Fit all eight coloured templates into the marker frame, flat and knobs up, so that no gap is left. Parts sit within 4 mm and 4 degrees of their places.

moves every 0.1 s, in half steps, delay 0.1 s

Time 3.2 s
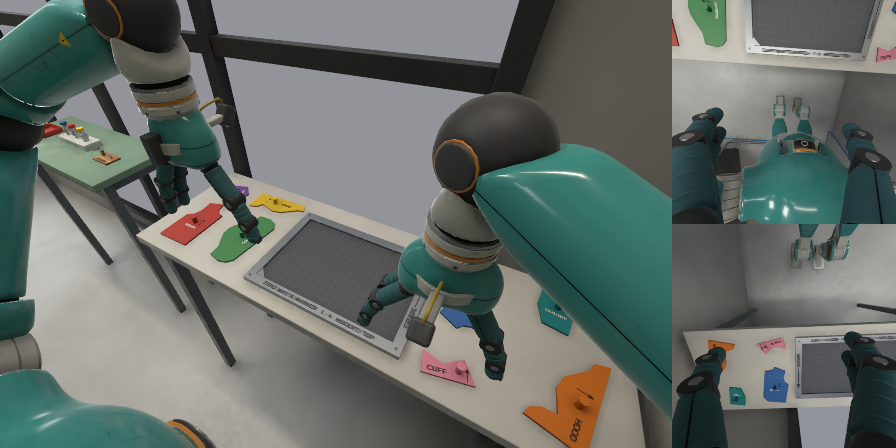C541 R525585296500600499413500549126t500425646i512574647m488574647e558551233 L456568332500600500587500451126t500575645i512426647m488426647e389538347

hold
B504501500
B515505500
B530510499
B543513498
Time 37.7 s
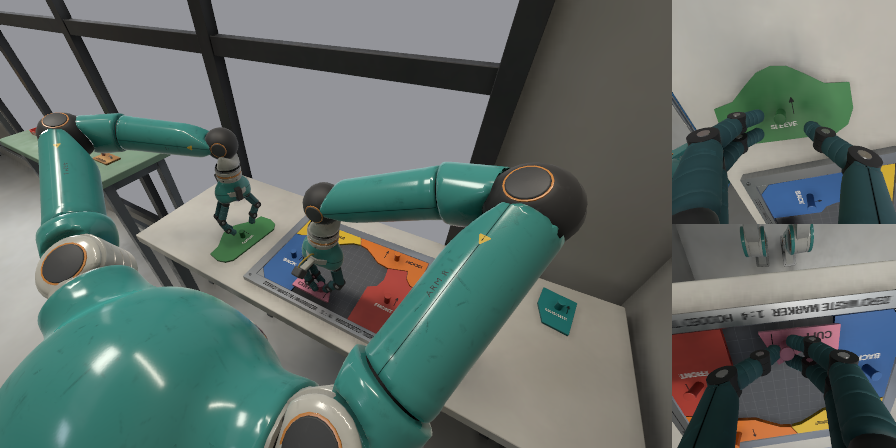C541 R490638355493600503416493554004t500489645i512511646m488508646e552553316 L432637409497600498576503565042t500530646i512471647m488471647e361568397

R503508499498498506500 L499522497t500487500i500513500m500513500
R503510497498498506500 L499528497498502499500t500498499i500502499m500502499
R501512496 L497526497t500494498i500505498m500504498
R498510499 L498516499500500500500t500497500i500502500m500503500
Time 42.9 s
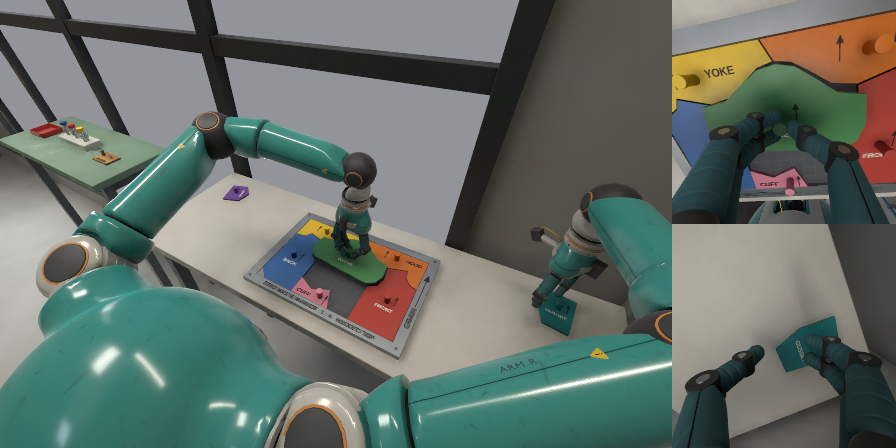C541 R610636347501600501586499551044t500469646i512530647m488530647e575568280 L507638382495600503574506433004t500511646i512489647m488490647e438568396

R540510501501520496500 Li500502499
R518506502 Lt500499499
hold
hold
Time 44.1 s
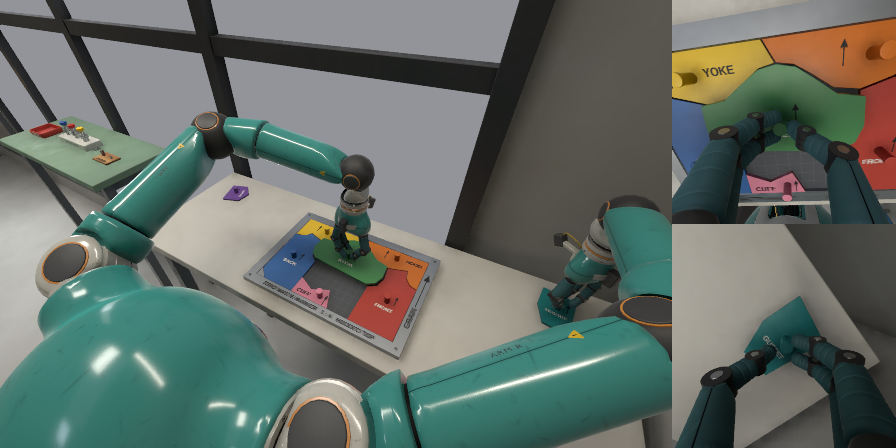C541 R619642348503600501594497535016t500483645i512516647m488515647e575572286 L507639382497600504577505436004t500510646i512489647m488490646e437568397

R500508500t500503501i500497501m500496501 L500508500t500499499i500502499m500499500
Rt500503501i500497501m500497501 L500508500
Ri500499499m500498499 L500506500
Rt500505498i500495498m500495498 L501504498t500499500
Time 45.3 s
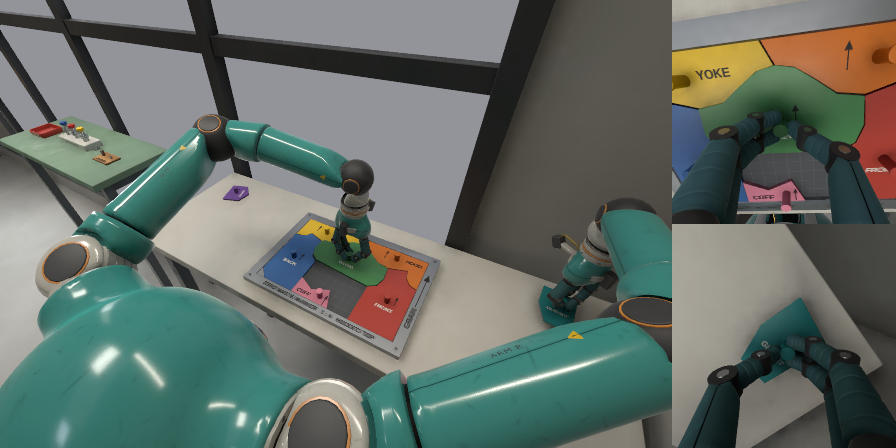C541 R619642348503600502594497535003t500490645i512511646m488508646e575573286 L507642383498600504577504437004t500511645i512489646m488490646e437570397

R500456500m500497499
R500468500i500495499 Lt500498499
R500482500t500504498i500496499 Lm500501499
Rm500498499 Lt500499500i500501500
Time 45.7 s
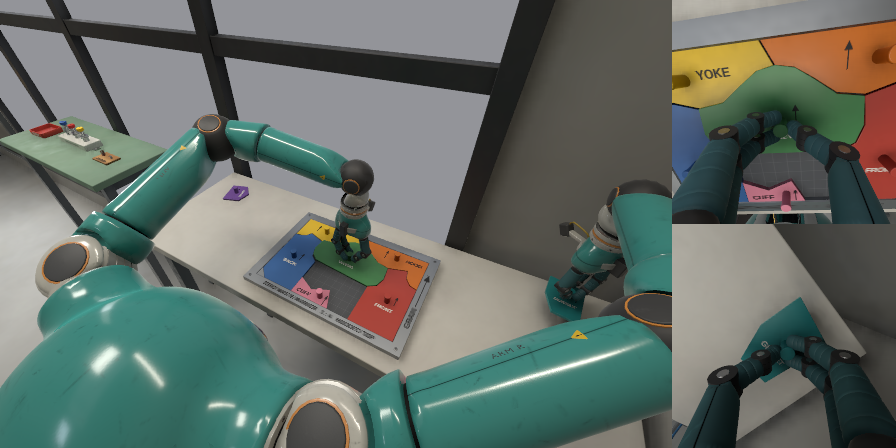C541 R619634348503600502594497535003t500490645i512511646m488508646e575570286 L507642383498600504577504437004t500511645i512489646m488490647e437570397

Rt500503499
Ri500497499 Lt500498499i500502499
Lt500497499
Ri500496499 L500498500
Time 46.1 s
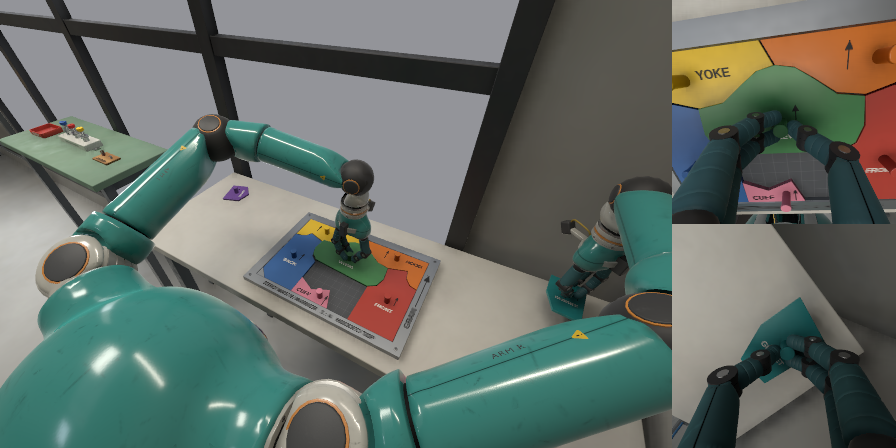C541 R619633348503600501594497535004t500489645i512511646m488508646e574570286 L507642383498600504577504437005t500511646i512489646m488489646e437570397

Rm500499500 L500494500m500502500
L500490500498498499500t500496499i500503499
Rt500503499i500497499 L500488500497496497500
Rt500502499 L497490501497498497500t500497498i500502499
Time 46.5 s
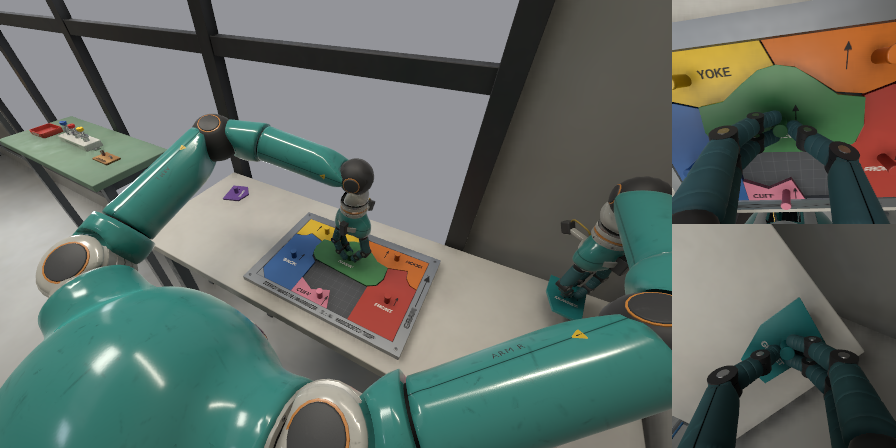C541 R619633348503600501594497535004t500489645i512511647m488509646e575570286 L507641383498600503578504437004t500511646i512489646m488489646e437569397

Ri500498499 L498494499497498497500t500498499m500501499
Rm500500499 L498498499i500502500
Rt500501500 L500498500498500499500t500499500
Rt500502499 Lt500498499m500502499
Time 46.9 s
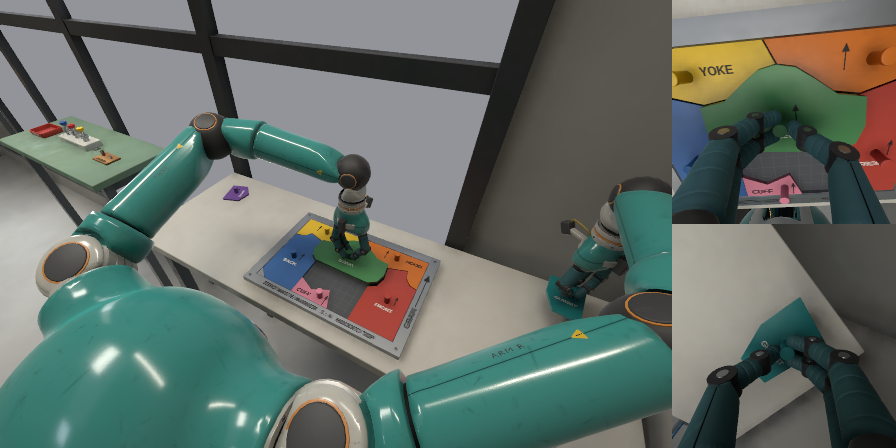C541 R619633348503600501594497535004t500489645i512511646m488509646e574570286 L507640383500600501579501438005t500511645i512489646m488489646e435569398

Rt500504499i500497499m500498500 L500500500i500502499m500502500
Rt500505498i500496498 Lt500498499m500501500
Ri500495498m500497499 Li500501499
Rm500497499 Lt500499500
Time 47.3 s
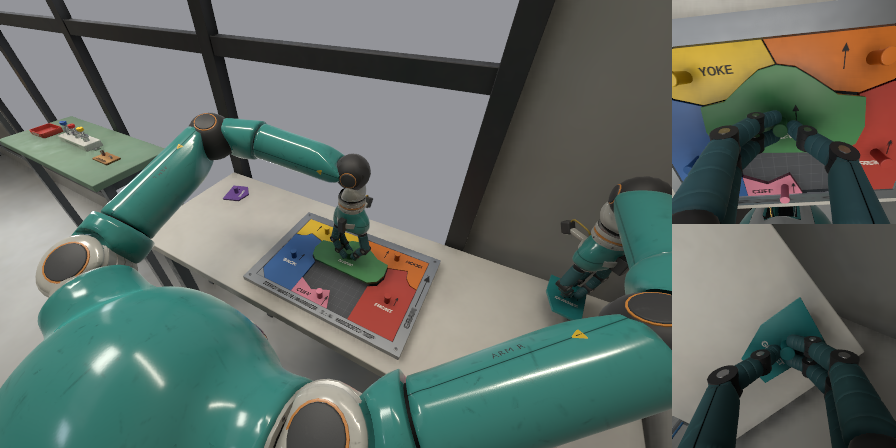C541 R619633348503600501594497535004t500489645i512511646m488509646e574570286 L507640383500600501579501438005t500511645i512489647m488489646e435569398

Rt500503499i500497499m500498499 L500500500502498501500
Rm500499500
Rt500502499 L499500497504498499500t500498499
L499502497
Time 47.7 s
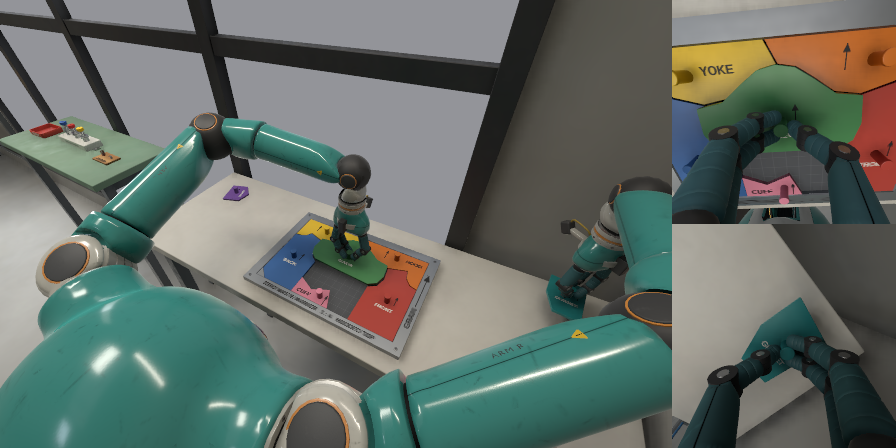C541 R619633348503600501594497535004t500489645i512511646m488509646e574570286 L507640383500600502579501439005t500511646i512489646m488489646e436569398

L500502500i500501500
Rm500499500 L500504500
Ri500498499 L500508500
L500508500
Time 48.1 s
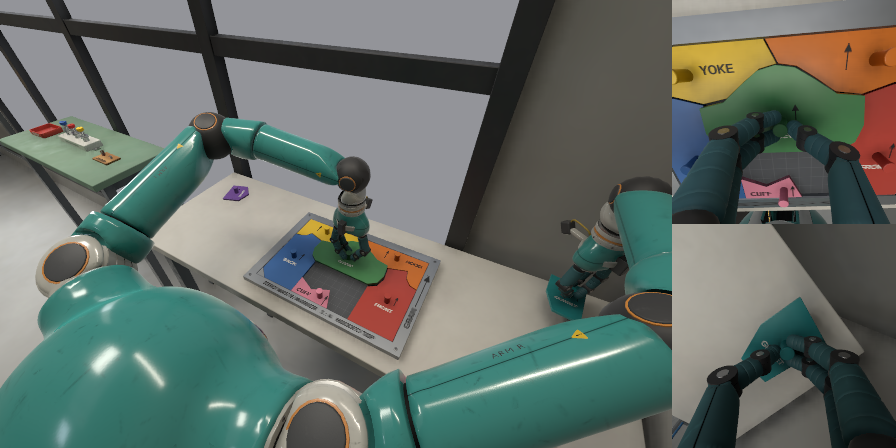C541 R619633348503600501594497535004t500489645i512511646m488509646e574570286 L507641383500600503580502439005t500511646i512489647m488489646e436569398

L500506500
L500504500t500499500
L501502503
hold
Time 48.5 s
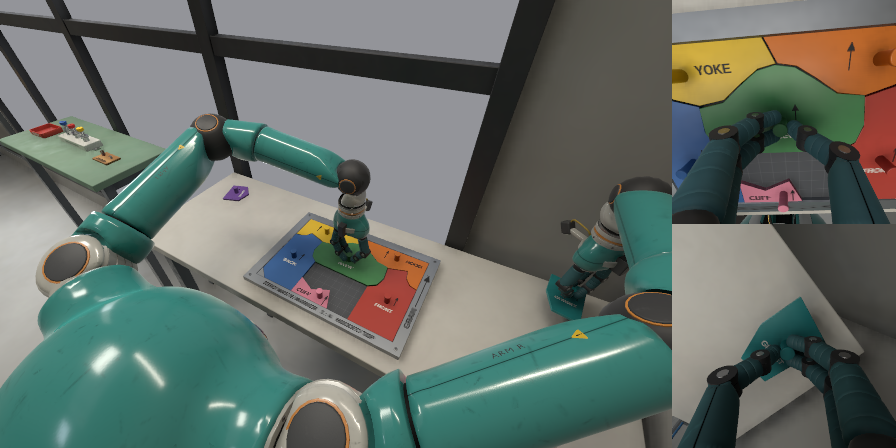C541 R619633348503600501594497535004t500489645i512511646m488509647e574570286 L507642383500600503580502439005t500511646i512489647m488489646e436570398

L501502503
hold
L500502500
hold
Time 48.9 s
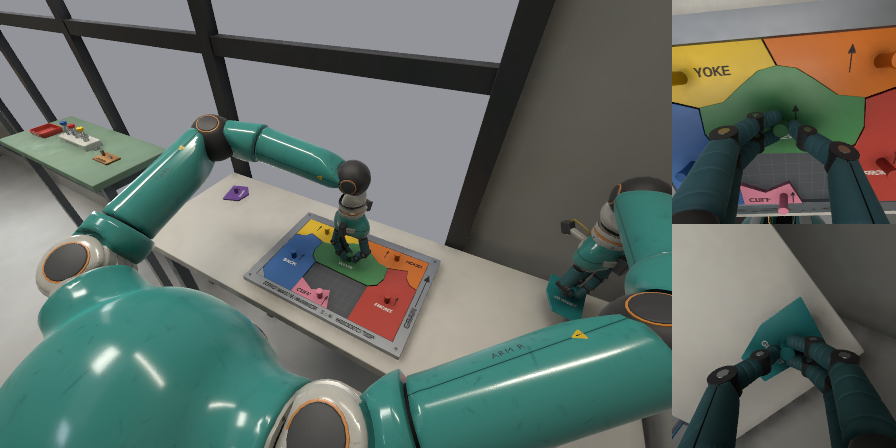C541 R619633348503600501594497535004t500489645i512511646m488509647e574570286 L507642383500600503580502439005t500511646i512489647m488489646e436570398

hold
R487498502 Li500501500m500501500
R469496504500498500500 Lt500501500i500500501m500500501
R445494507e496480475 Lt500502500i500498500m500498500
R420494507498498499500e494476468 L500500500t500503500i500497500m500497500
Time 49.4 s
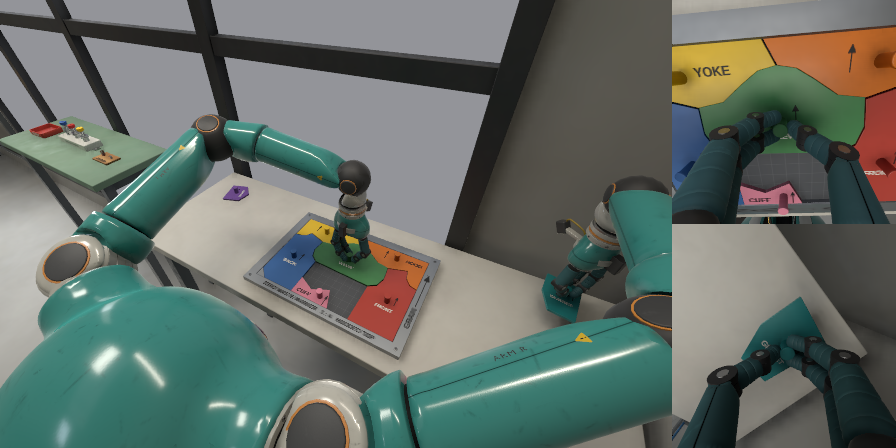C541 R616633348503600501593497536004t500489645i512511646m488509647e574569284 L507643383500600503580502439006t500511646i512489647m488489647e436570398

R393496510498496499500e494480466 L500496500t500504500i500496500m500496500
R375498513500496500500e494482473 L500490500t500508500i500492500m500492500
R367498514500496500500e493482483 L500476500t500515500i500485500m500485500
R365498514500494500500e492482497 L499466502t500515500i500486500m500486500
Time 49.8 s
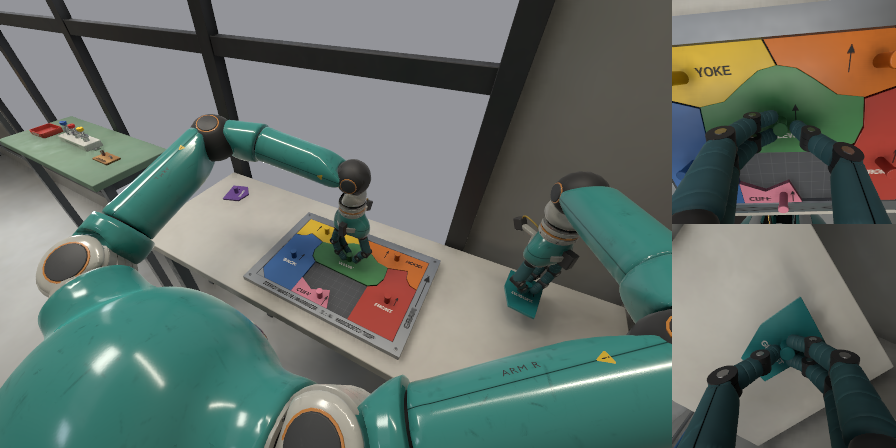C541 R594632350504600501592496538004t500489645i512511646m488509647e573564278 L507642383500600503580502439015t500516646i512484647m488484647e436570398

R365498514499494502500e490480511 L490466509
R367500514497496501500e494490525 L478474520500502500500
R365500514497496501500 L458484537500506500500i500498499
R365500514499496502500 L438494553499506502500
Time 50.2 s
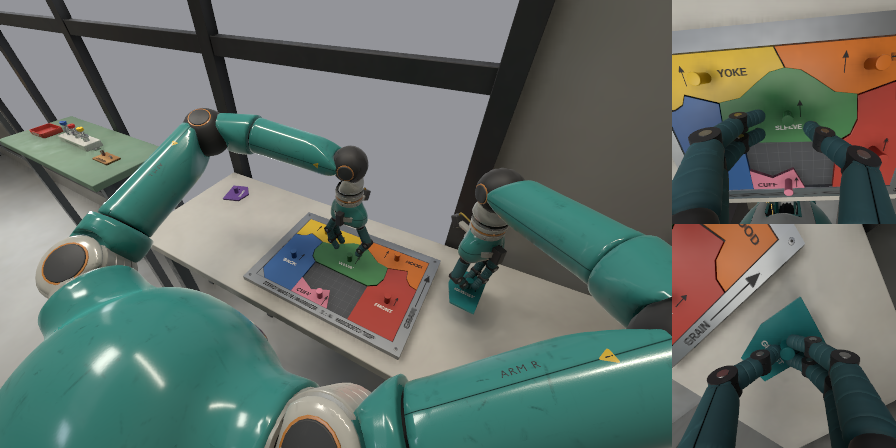C541 R564631353505600500591495541004t500489645i512511646m488509647e572561279 L505635385500600503579502439043t500531646i512471647m488471647e433567398

R364498515499496502500 L418500569499508502500
R362500515499494502500e466468569 L402500583500510500500
R365500514499494502500e456462574 L399500588500510500500
R369500513497496501500e451466576 L399500588499510502500
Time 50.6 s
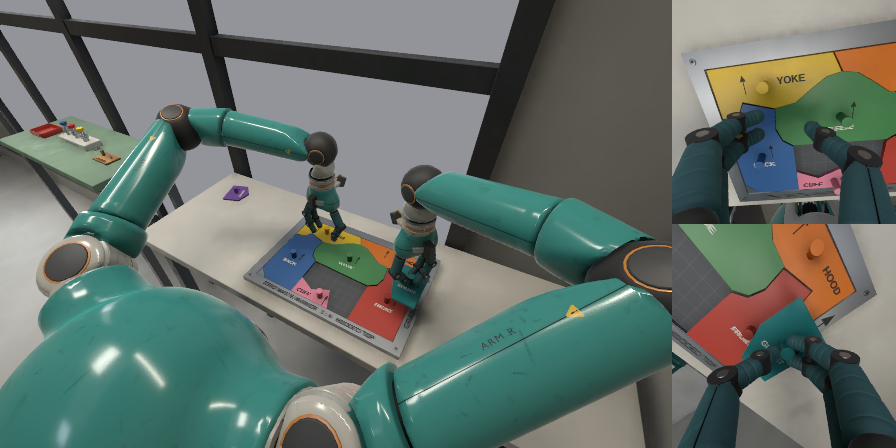C541 R534632355505600500589496545004t500489645i512511646m488509647e566555292 L487634400500600503575502434044t500531646i512470646m488471647e414567405

R384500512499496502500e449474571 L399500588499510502500
R402504509e452482562 L397502588499510502500
R430508506499498502500e464488545 L399498588499510502500
R457518502 L399500588501510503500
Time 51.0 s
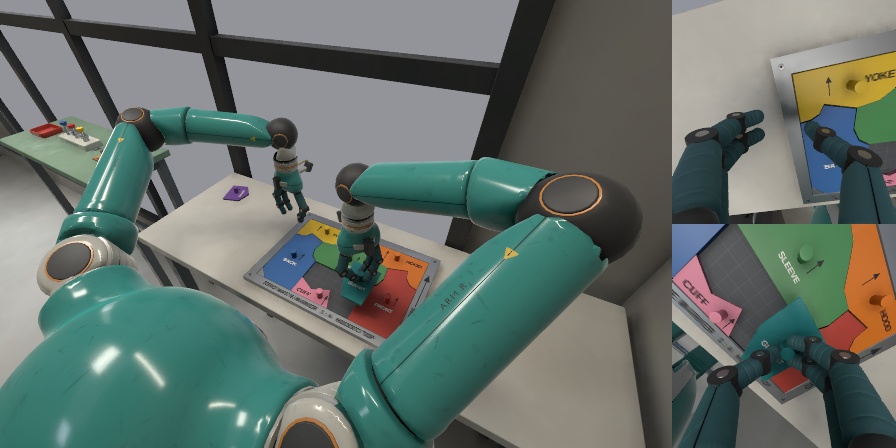C541 R508632358505600499588496547004t500489645i512511646m488509647e555549308 L465634419500600503570502428044t500531646i512470646m488471647e391570407

R482524504t500501500m500498499 L399500588501510503500e432510490
R495526503 L398500590499510502500e437506485
R500520500 L399500588500510500500
R503512499 L399502586502510501500
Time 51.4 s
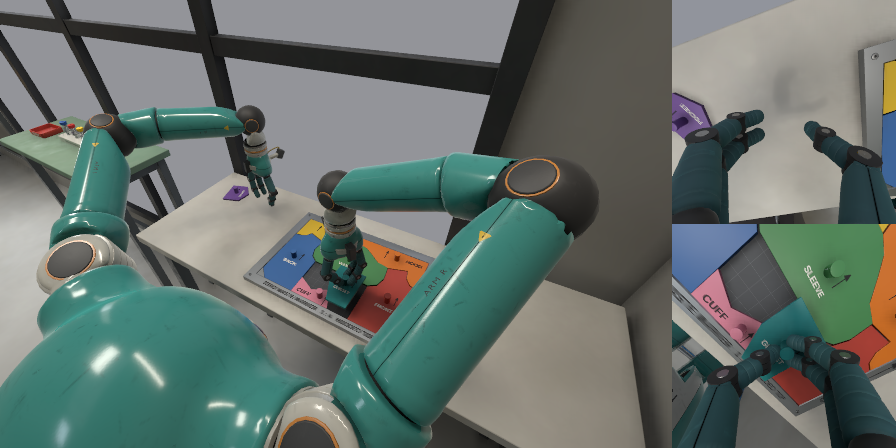C541 R502637358504600498588497548005t500488645i512511646m488508646e552550313 L442634439499600502564502423044t500531646i512470646m488471647e376572405

Rt500502499i500498500m500499499 L404504584501510503500
L413508576501510503500
R500500500 L431512561501508503500
L449514544
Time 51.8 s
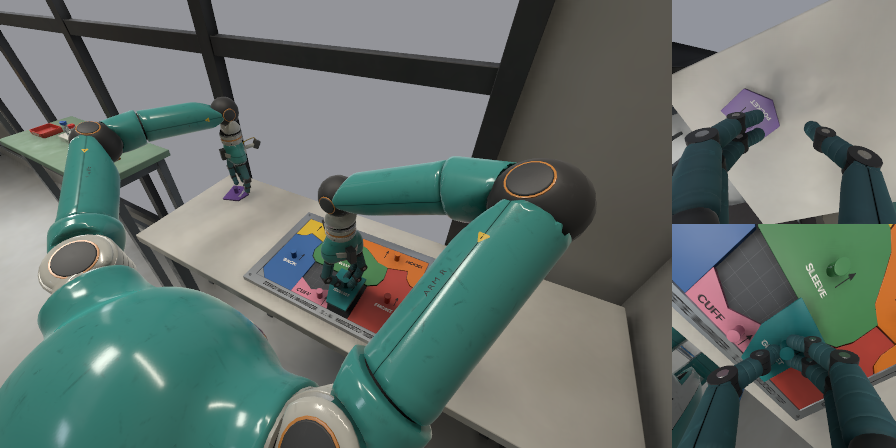C541 R502638358504600498588497548004t500488645i512511646m488508646e552550314 L420635457498600502558503419044t500531646i512470646m488471647e368575404

Rm500499500 L473510525502502501500
R500500500 L490504509
L499500502500502500500
L500500500
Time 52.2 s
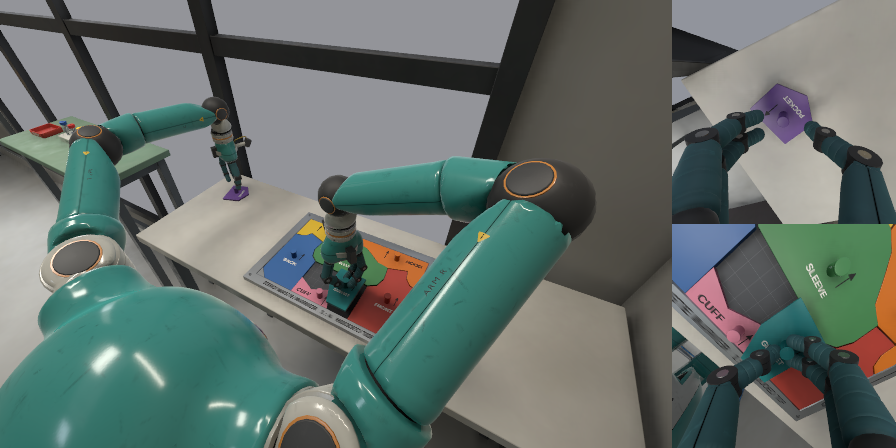C541 R502638358504600498588497548005t500488645i512511647m488509646e552550314 L413637463498600503557503418044t500531646i512470646m488471647e367577404

hold
hold
R501502498503498499500t500501500 L499506497t500490499i500508500m500509499
R502504494m500499500 L497514495t500487499i500511500m500513499
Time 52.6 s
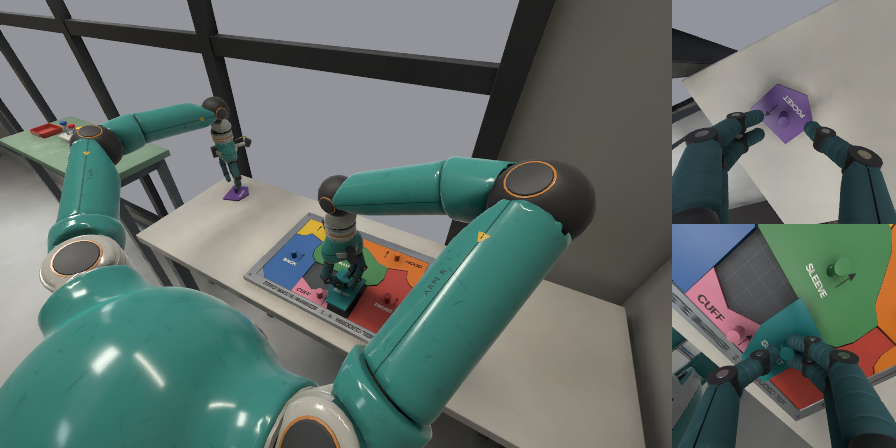C541 R502638358504600498588497548005t500488645i512511647m488509646e552550314 L413637463498600502556503417044t500531646i512470646m488471647e368577404

R503506492502500501500 L496524494t500487500i500511501m500513500e493498496
R502508494504500501500i500499499 L497528497503498499500t500488500i500512500m500512500
R501510496m500500499 L499524497t500499500i500502500m500501500
R500508500 L498518499500500500500t500495499i500504499m500504499
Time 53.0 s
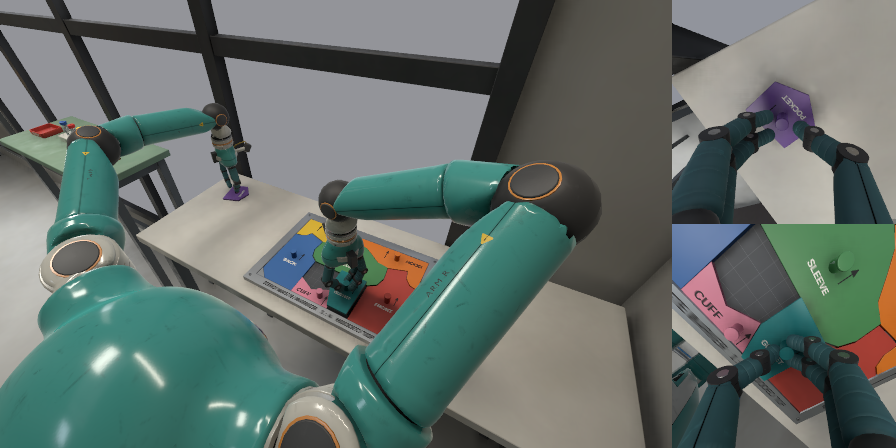C541 R503640357504600501587496548005t500488646i512511647m488509647e553551313 L413642462498600503556504418017t500517646i512482647m488484647e366577403

R499508502i500499500 Lt500496500i500504500m500504500
R500508500t500502499 Li500505500
R501508498t500503498i500498499m500498500 Li500505500
Ri500497499 Lt500497499i500502499m500501499
